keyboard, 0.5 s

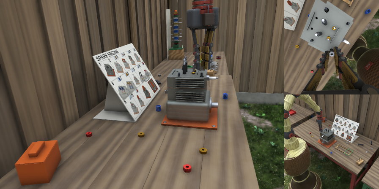R 197 157 738, 1 100 0, 97 -1 24, 15. Base. Camera 381, -2 33 94, 100 7 0

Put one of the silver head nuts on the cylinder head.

> d1 f1 x7
